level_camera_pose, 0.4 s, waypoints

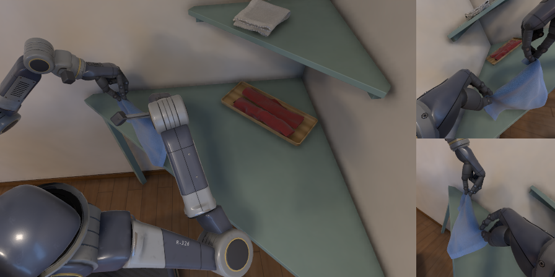R -169 560 475, -17 98 14, -20 -17 96, 0, tips 15 49 122, 25 62 125, 4 40 121, -10 43 56, -22 42 51. L -301 562 590, 21 98 -6, -80 13 -59, 0, tips 14 -36 126, 24 -49 125, 7 -52 126, -10 -43 56, -22 -42 51. Base. Camera 776, -4 81 59, 100 5 0
R458640369483598514480483596000t500500500i500500500m500500500r500500500l500500500 L425641398521598494420513441000t500500500i500500500m500500500r500500500l500500500 B500500500

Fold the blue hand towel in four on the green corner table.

R464645376482597515483482597001t502514493i497489496m500498499 L431646405521598494421514441000t504474490i496512495m498511494
